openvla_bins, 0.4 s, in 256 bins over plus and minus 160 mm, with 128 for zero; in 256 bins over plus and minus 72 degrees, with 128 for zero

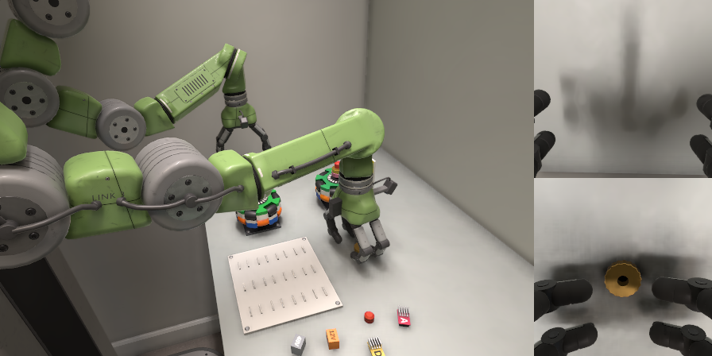R 177 143 704, 11 85 51, 40 43 -81, 40, tips 18 -28 130, 18 28 131, -18 27 130, -18 -27 130. L -65 -69 984, 10 85 51, -97 21 -16, 113, tips 18 65 147, 18 -65 147, -18 -65 147, -18 65 146. Base. Camera 513, -10 -85 -51

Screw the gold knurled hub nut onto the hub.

130 139 134 128 128 128 81 128 128 128 128 128 128 128 128 128 128 128 128 128 128 128 128 128 128 230 128 128 128 128 128 128 128 128 128 128 128 128 128 128 128
